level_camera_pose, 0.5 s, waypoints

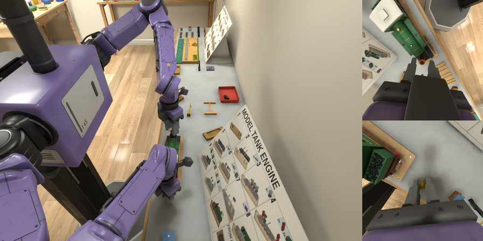R -68 664 325, 0 100 0, 69 0 -72, 19. L -55 580 564, 0 100 0, -66 0 75, 33. Base. Camera 701, -2 69 73, 100 3 0
R483666331500600500569500428019 L486645391500600500434500575033 B500500500

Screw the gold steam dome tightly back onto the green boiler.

R483643342500600500575500434000 L487643411500600500434500575033
